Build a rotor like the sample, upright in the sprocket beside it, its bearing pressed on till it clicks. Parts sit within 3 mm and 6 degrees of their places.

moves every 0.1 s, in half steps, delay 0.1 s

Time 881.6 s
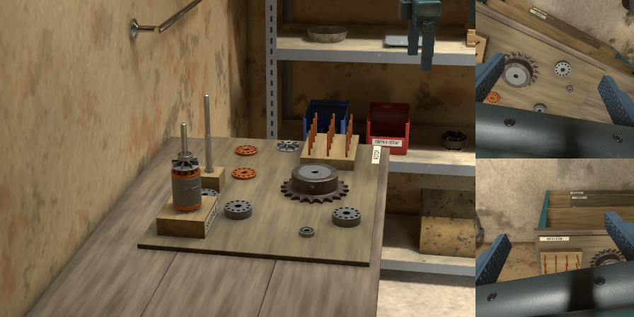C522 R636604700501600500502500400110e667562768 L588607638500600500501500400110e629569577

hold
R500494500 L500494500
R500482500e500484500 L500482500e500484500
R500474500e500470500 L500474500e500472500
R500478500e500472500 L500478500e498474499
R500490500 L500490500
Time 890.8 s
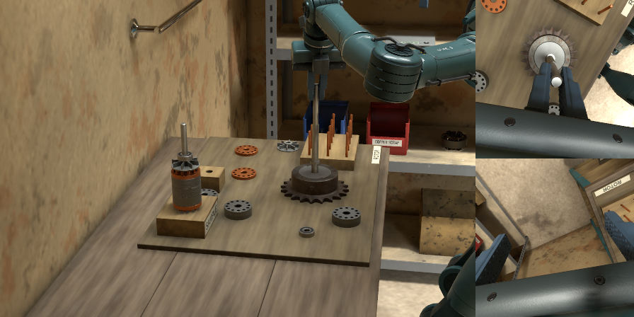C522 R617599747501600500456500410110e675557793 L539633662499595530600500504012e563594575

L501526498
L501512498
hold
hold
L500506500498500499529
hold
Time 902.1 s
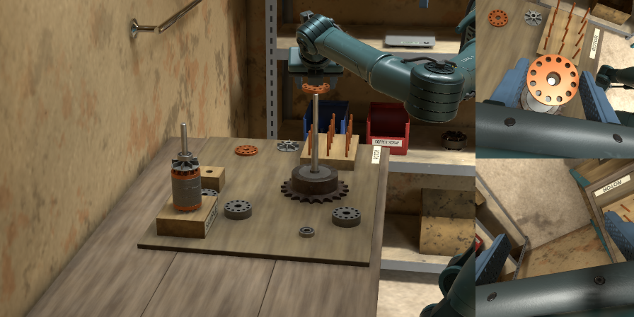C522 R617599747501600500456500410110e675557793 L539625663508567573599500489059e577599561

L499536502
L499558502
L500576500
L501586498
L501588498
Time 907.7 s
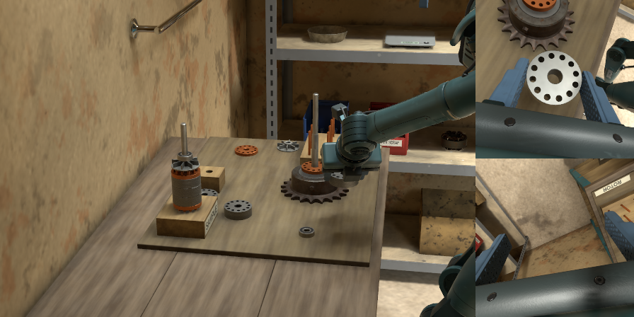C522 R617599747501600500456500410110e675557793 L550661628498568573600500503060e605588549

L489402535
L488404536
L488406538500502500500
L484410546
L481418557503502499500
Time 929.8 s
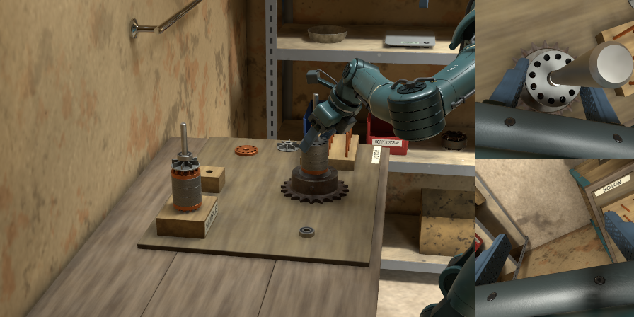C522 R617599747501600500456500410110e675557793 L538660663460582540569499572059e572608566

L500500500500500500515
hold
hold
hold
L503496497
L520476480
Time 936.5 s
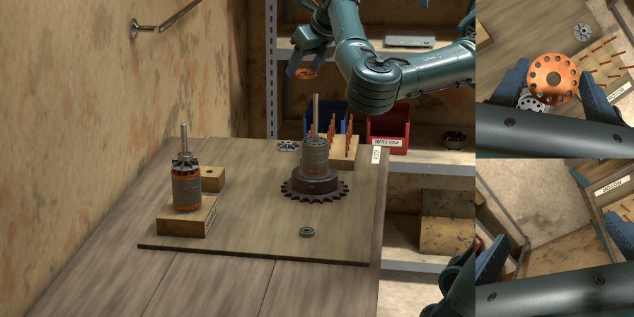C522 R617599747501600500456500410110e675558793 L533623679471583548585500552059e558602581

L522510429501530498500
L516508453500520500500
L506504481
hold
hold
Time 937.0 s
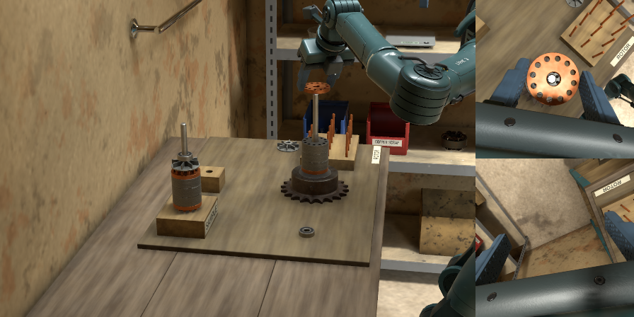C522 R617599747501600500456500410110e675558793 L538625663482582554595500531059e573600565

hold
L501512498501500498500
L500528500503500499500
L500546500
L501560498
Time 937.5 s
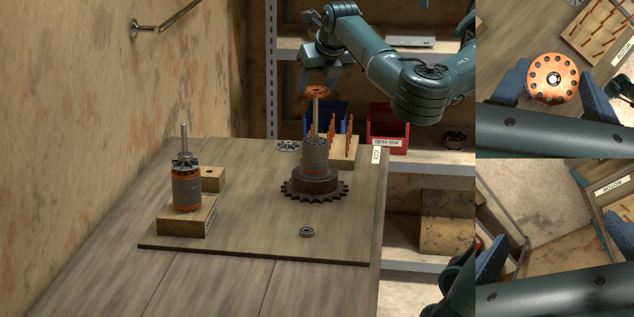C522 R617599747501600500456500410110e675558793 L538629663483582554595499531059e573601564

L501574498
L500580500
L500572500
L501558498
L501540498
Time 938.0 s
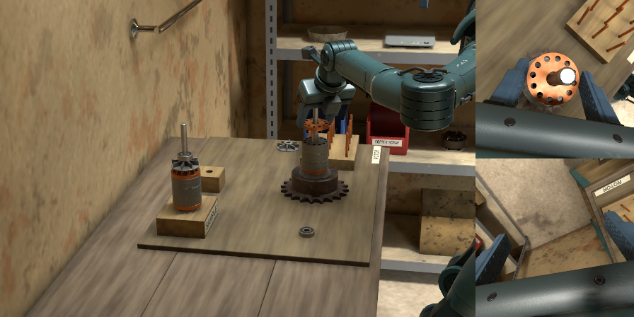C522 R617599747501600500456500410110e675558793 L538648663483582555595499531059e575603563

L500528500
L500514500
hold
hold
L500500500500500500515
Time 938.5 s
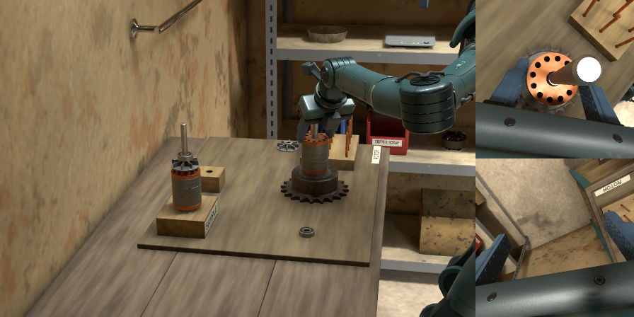C522 R617599747501600500456500410110e675558793 L538655663483582555595499532059e575604563

hold
hold
hold
L502496496
L509478475500502500500
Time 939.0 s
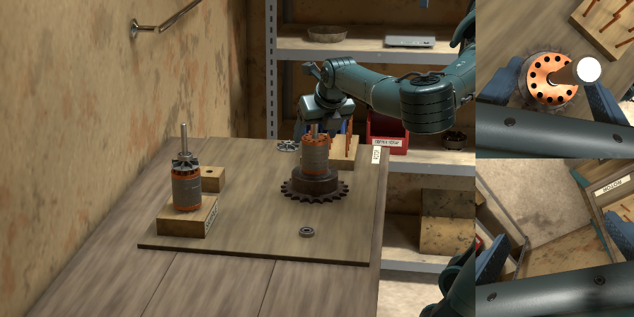C522 R617599747501600500456500410110e675558793 L538655663483582555595499532074e575605563

L513454460498504499460
L507432488495512498460
L497422527490524498460e452506534
L489422554486530496460e418510567
L487428564484532497465e408510584
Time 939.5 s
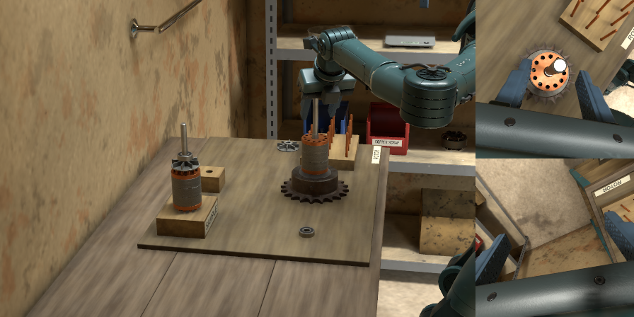C522 R617599747501600500456500410110e675558793 L539639662490585552598499519048e575602563

L493450565486532498500
L502474564485532500500
L509506559484532502500
L515534555486532502500
L523558552486532502500
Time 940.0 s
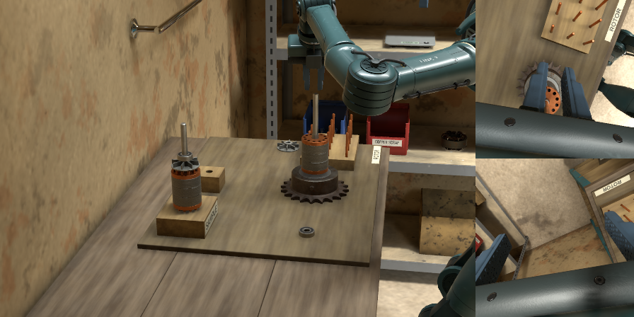C522 R617599747500600500456500410110e675558793 L539632680505592539599500488018e555603586

L528576550486532502500
L532586547487532505500
L532586542489528506500
L528576536489524504500
L520558529492520503500
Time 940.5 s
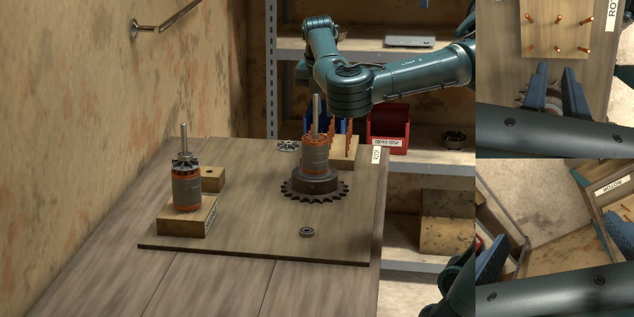C522 R617599747501600500456500410110e675558793 L548653692511596524591500459018e549610603

L511532516497512503500
hold
hold
hold
Re499492502 L500526500
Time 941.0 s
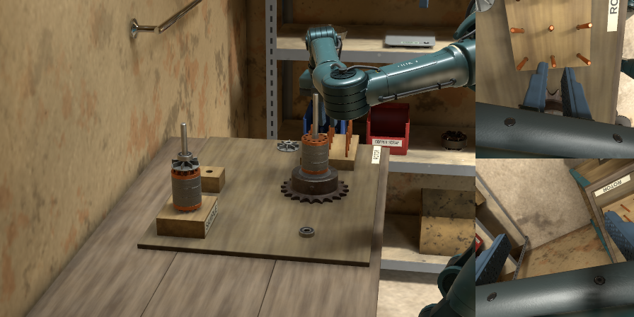C522 R617599747501600500456500410110e675558793 L550659695511597521588500452018e548613609

L500548500
L500536500
hold
hold
hold
L498500499500500500483
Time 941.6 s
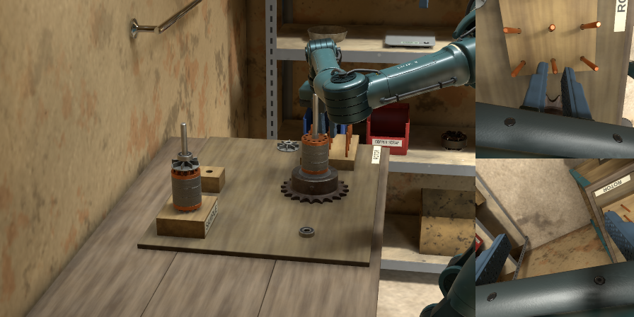C522 R617599747501600500456500410110e675557793 L550666695511597521588500453018e548615608

hold
L500500500
hold
hold
hold
L500482500
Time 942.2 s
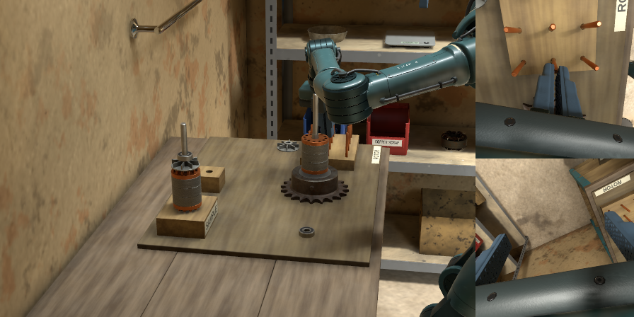C522 R617599747501600500456500410110e675557793 L550666695511597521588500453004e548615608

L500450500
L498420499
L498404499500502500500
L489404495500510500500
L477416488498522499500
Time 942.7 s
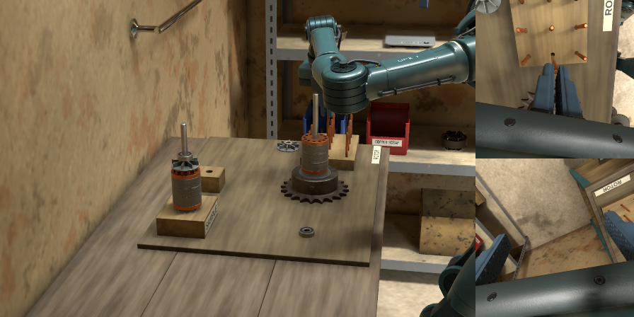C522 R617599747501600500456500410110e675557793 L549650695511597521588500452005e547609609

L469436480498530499500
L464458478500534500500
L465476476500534500500
L468484473500536500500
L472490470500536500500
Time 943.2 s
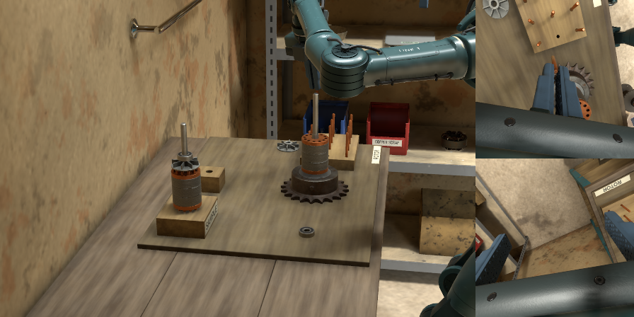C522 R617599747501600500456500410110e675557793 L541635690516597517571500430005e546602609

L477492468500534500500
L483494464500534500500
L486494461499536502500e504490480
L489496460499536502500e505478474
L493496457500536500500e507480475
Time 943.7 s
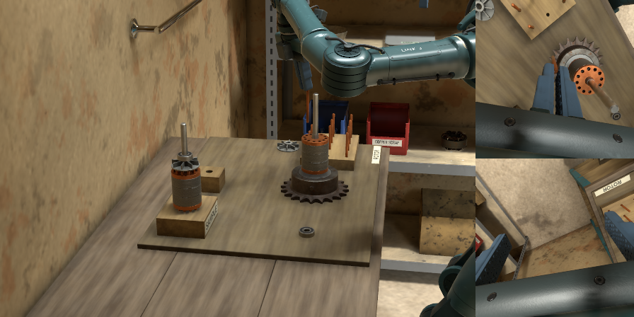C522 R617599747501600500456500410110e675557793 L535632680520597510544500410005e547600606

L493498456500536500500e507490475
Re500500500 L496500455500536500500e508486471
L499500458500532500500e509482475
L501498463500526500500e508490477
L501498474498518499500e506488485
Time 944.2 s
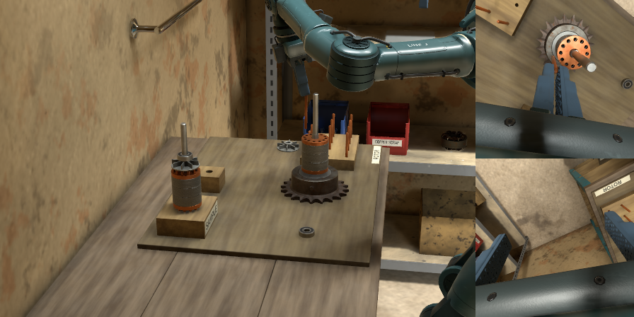C522 R617599747501600500456500410110e675558793 L533632668522597503511501401005e549596598

Le503492493
hold
hold
L502502501500500500500
L500506500
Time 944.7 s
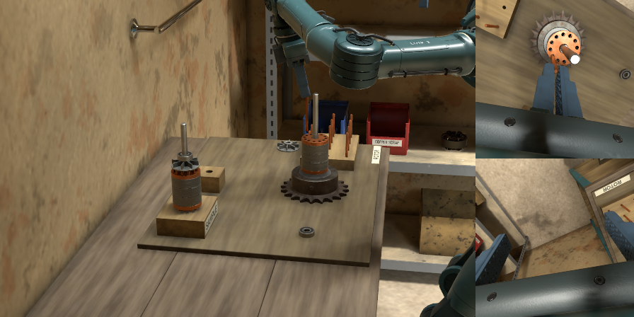C522 R617599747501600500456500410110e675557793 L533632665523597501504500400005e550594597

L498512499
L498518499
L500520500
L500516500
hold
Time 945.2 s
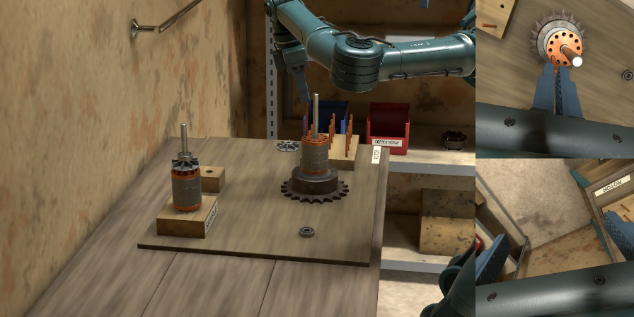C522 R617599747501600500456500410110e675557793 L533635665523597501503500400005e550596596

hold
hold
L500526500
L500552500
L500564500
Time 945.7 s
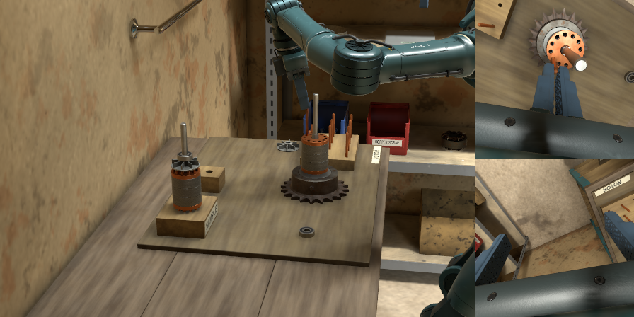C522 R617599747501600500456500410110e675557793 L533640665523597501503500400005e550597596

L500562500
L500552500
L500538500
L500520500
hold
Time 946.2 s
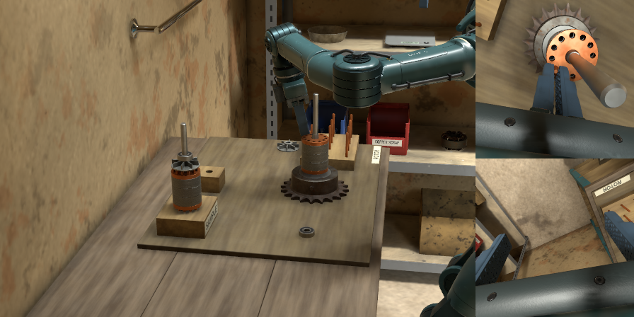C522 R617599747501600500456500410110e675557793 L533654665523597501503500400005e551603595

hold
L500500500500500500512
hold
hold
hold
L499498502
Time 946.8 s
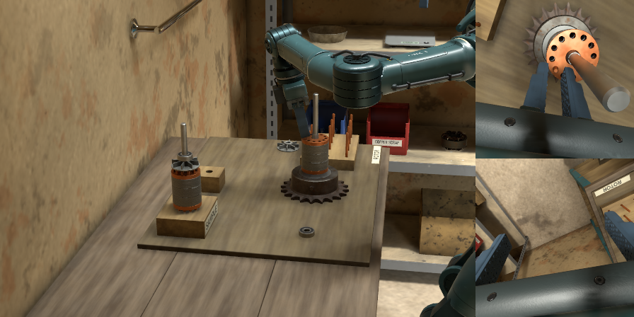C522 R617599747501600500456500410110e675557793 L533654665523597501503500400017e551603595

L486484516500494500500
L475474537500484500500
L473494562500474500500
L477520582500466500500
L495532585500462500500
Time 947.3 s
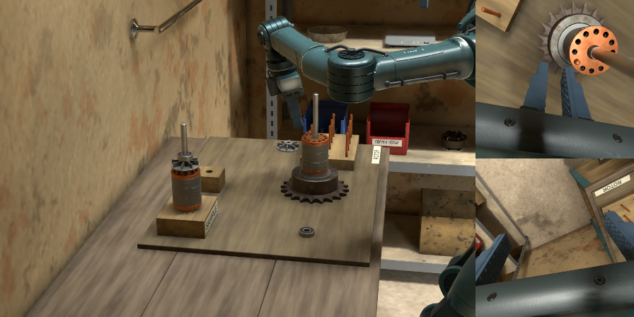C522 R617599747501600500456500410110e675557793 L529651673523597504515500401017e548603602

L518532582501462503500e490512552
L540530577501464503500e495508537
L551532568500466500500
L539538546500476500500
L521544522502488501500
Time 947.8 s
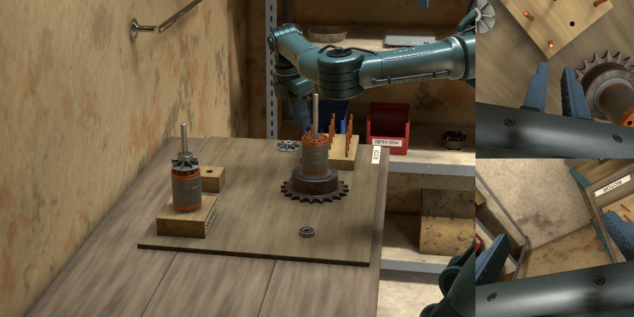C522 R617599747501600500456500410110e675557793 L536660695520597511548500412017e546606616

L508528508
hold
L500500500
hold
L500500500500500500483
hold
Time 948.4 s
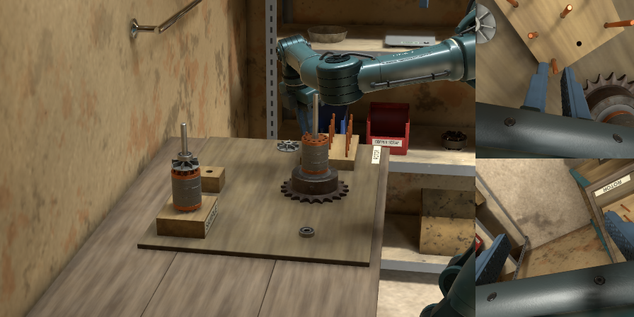C522 R617599747501600500456500410110e675557793 L538666698519597513553501415017e546609617

hold
hold
L500494500
L500466500
L500434500
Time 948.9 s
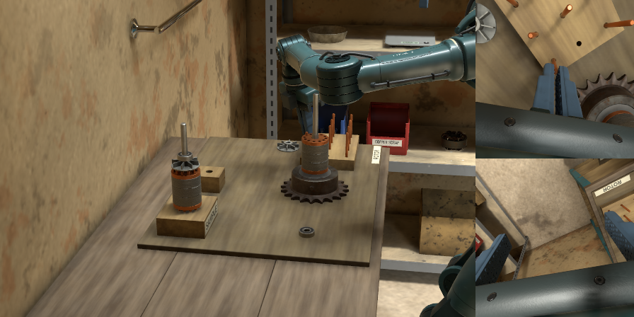C522 R617599747501600500456500410110e675557793 L538666698519597513553501415005e546609618

L499412497
L494404493
L478410480
L464422462
L448448444
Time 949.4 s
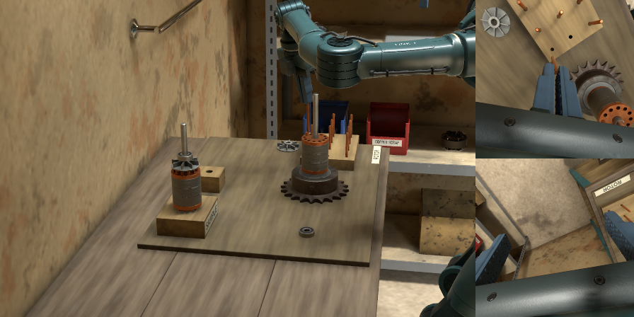C522 R617599747501600500456500410110e675557793 L536643696519597513553501415004e545599616

L438472431
L442484422
L458484416
L497484413
L534486419
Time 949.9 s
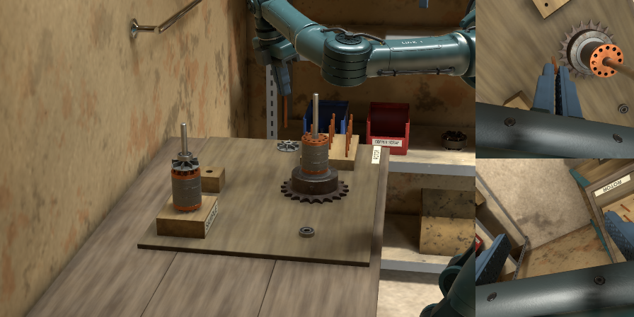C522 R617599747501600500456500410110e675557793 L522634677519597513553501415004e547596605

L552492437e530492428
L550496461499500497500e522496451
Re500492500 L531498483e512500477
L511500496
hold
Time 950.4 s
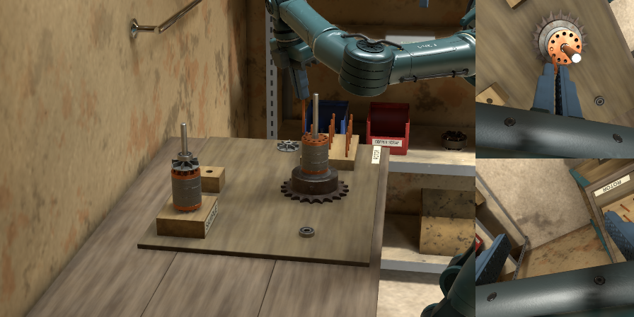C522 R617599747500600500456500410110e675556793 L532632662519597513553501415004e553595589

hold
L500508500
L500516500501500503500
L500520500
L502518501
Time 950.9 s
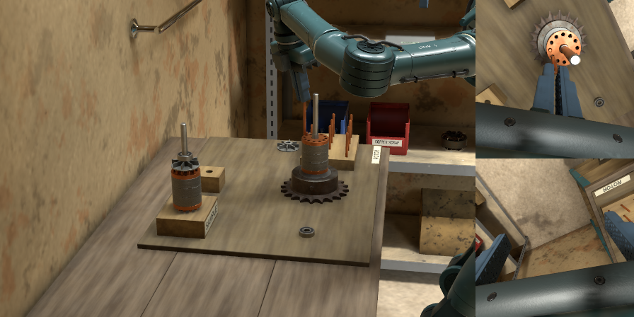C522 R617599747501600500456500410110e675557793 L532633662519597513553501415004e554596588

L502512501
hold
hold
hold
L500524500
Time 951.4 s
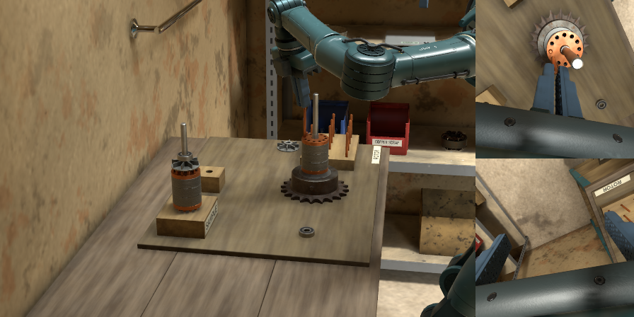C522 R617599747501600500456500410110e675557793 L532636662519597513553501415004e554597588

L500548500
L498560499
L498558499
L500550500
L500536500
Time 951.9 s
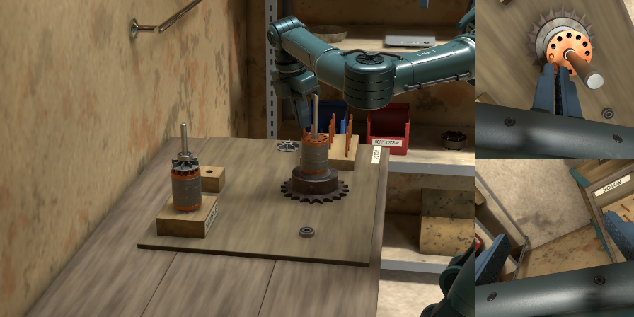C522 R617599747501600500456500410110e675557793 L532649662519597513553501415005e555601587

L500518500
hold
L500500500
hold
L500500500500500500513
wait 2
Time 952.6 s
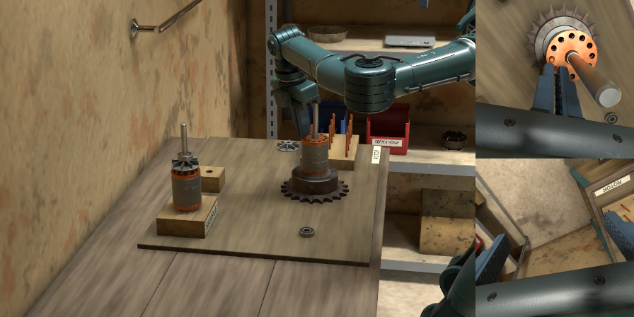C522 R617599747501600500456500410110e675557793 L532653662519597513553501415006e555603587

hold
L499496502
L493470512500496500500
L488446527500494500500
L493442556500490500500
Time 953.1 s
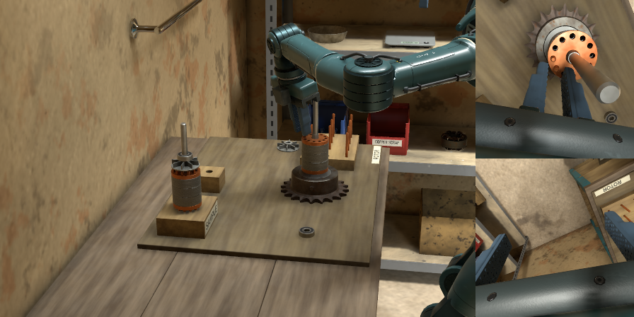C522 R617599747501600500456500410110e675557793 L532650663518597513554501416017e554602588

L501450583498484499500
Re501500498 L514462598498480499500e471478575
L527478597500478500500
L548512574500476500500
L568544550502476501500
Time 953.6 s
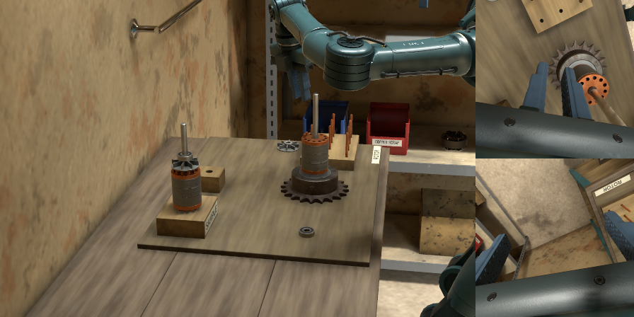C522 R617599747501600500456500410110e675557793 L534638685517597515566500425017e547597605

L577564529502478501500
L577572514501480498500
L576574507501482498500
L568572504500484500500
L545564502500490500500
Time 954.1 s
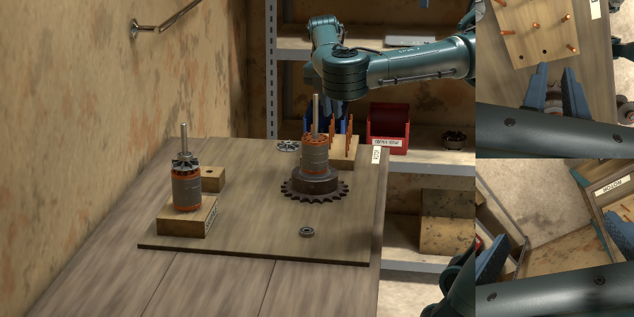C522 R617599747501600500456500410110e675557793 L554655693514597518580500440017e547605607

L521552503501496498500
L506530501
hold
hold
L500500500
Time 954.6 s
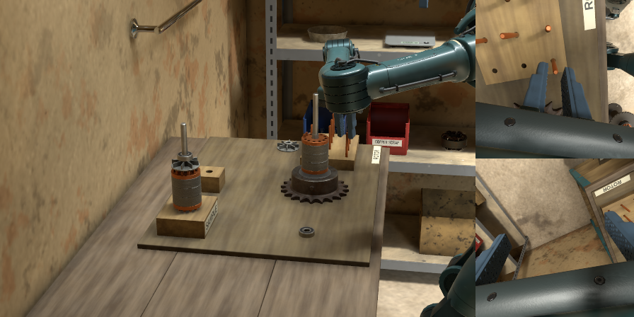C522 R617599747501600500456500410110e675557793 L561666693513597519583500444017e548610607

L500500500500500500483
hold
hold
hold
L500494500
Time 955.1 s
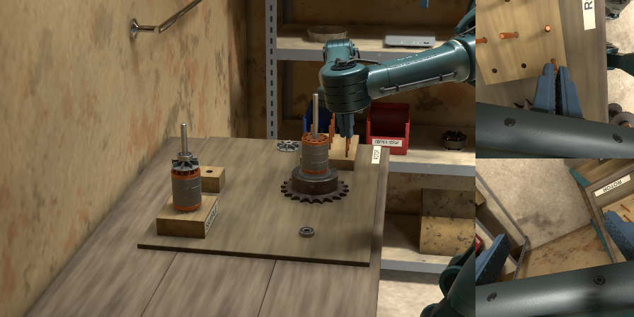C522 R617599747501600500456500410110e675557793 L561666693513597519583500444005e548610607

L500464500e496478498
L498430499e495460502
L496406500
L492398499
L477398497
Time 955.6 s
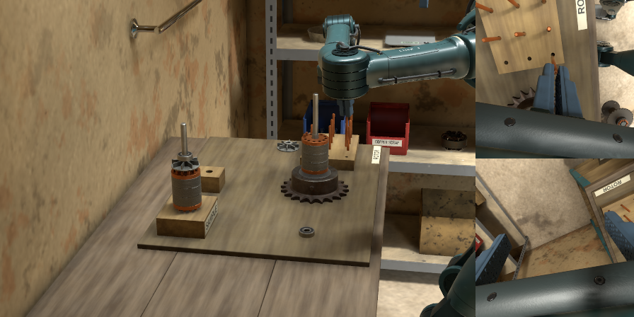C522 R617599747501600500456500410110e675557793 L560650693513597519583500444005e547603607

L459406495
L439420490
L422432488
L414438486
L413440488
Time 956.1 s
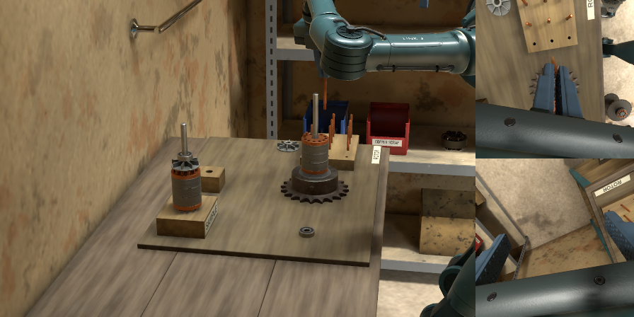C522 R617599747501600500456500410110e675557793 L544627691514597519583500444005e547593607

L414440486
L415444480
L425460458
L445484436
L485520426
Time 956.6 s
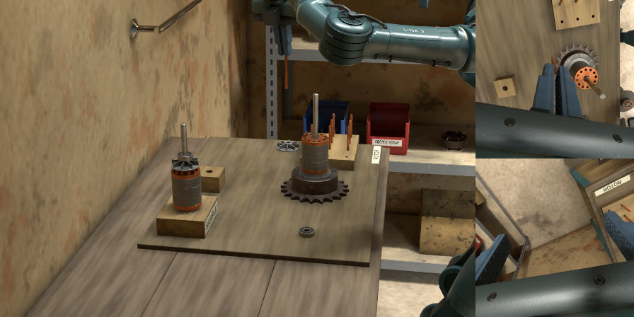C522 R617599747501600500456500410110e675557793 L522613683513597519583500444005e547587611

L522552425
L542566429e529532410
L547564433e535526415
L542556444e537520427
L535546456
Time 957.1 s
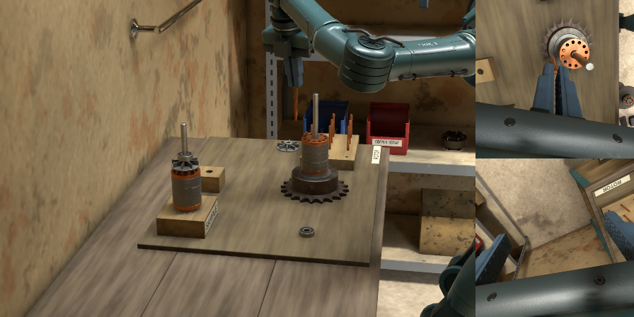C522 R617599747501600500456500410110e675557793 L529627663513597519583500444005e553593589

L519524476
hold
hold
hold
L500508500
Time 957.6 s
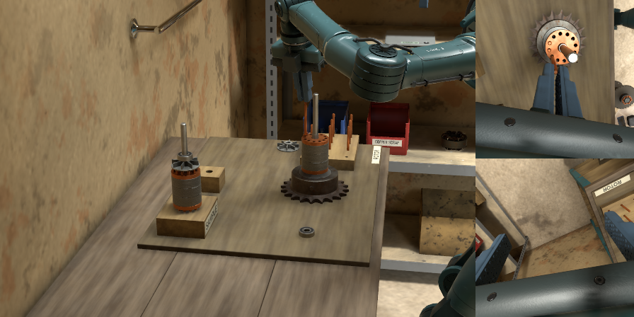C522 R617599747501600500456500410110e675557793 L533632659513597519583500444005e558596582

L500516500
L500520500
L500518500
L500510500
hold
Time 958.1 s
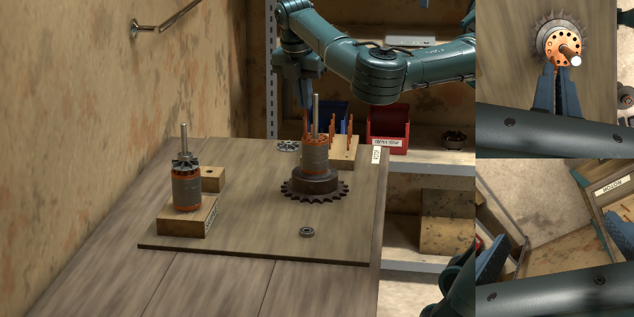C522 R617599747501600500456500410110e675557793 L533636659513597519583500444005e558597581

L500500500
hold
L500504500
L500524500
L500546500
L499558502
L500560500
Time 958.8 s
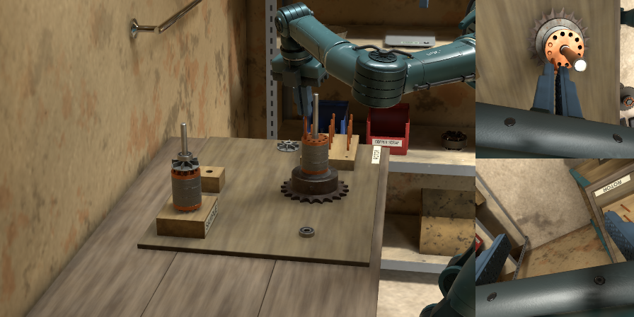C522 R617599747501600500456500410110e675557793 L533641659513597519583500444005e558599581

L500550500
L500536500
L500518500
hold
hold
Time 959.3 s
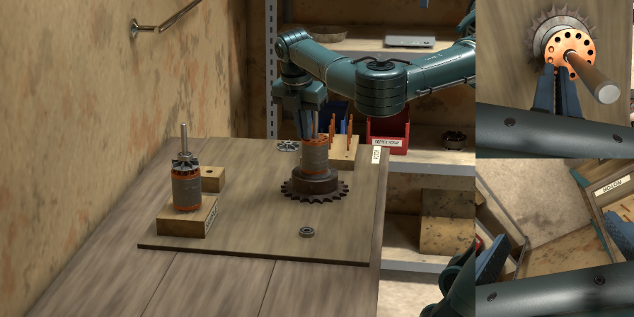C522 R617599747501600500456500410110e675557793 L533653659513597519583500444005e559603580

L500500500500500500513
hold
hold
hold
L498494499
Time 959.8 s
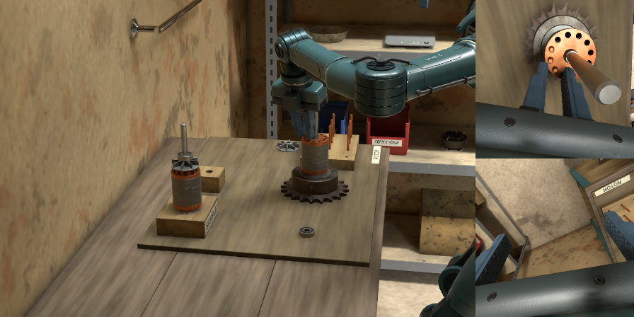C522 R617599747501600500456500410110e675557793 L533653659513597519583500444018e559603580

L493470501
L486444507500498500500
L483434530500494500500
L482438556500492500500
L497466577500492500500
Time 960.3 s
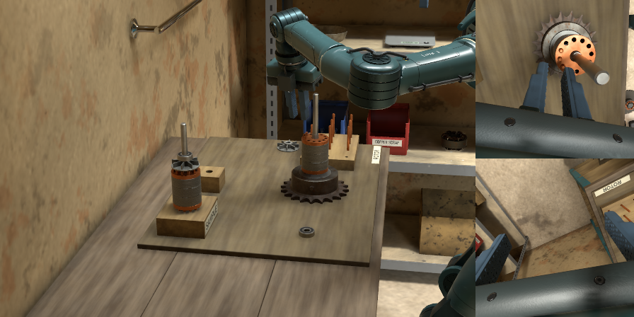C522 R617599747501600500456500410110e675557793 L529641663512597520584500446018e556600584

L517496586500490500500e469492561
L534522583500490500500e477496553
L541538575500490500500e482508545
Re500504500 L544548569500490500500e484520546
L545552566500492500500
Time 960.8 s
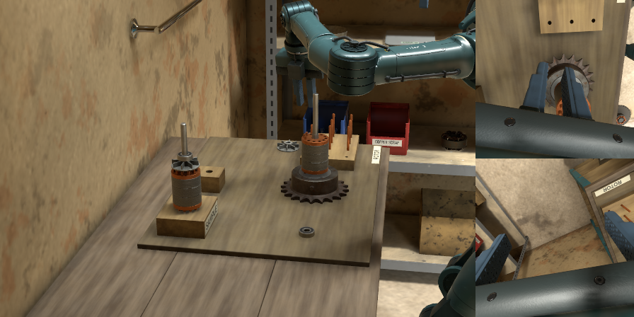C522 R617599747501600500456500410110e675557793 L537644685511597520589499455018e549599600

L547552567502494501500
L548554565502492501500
L545552561500492500500
L539550554500494500500
L525548537502496501500
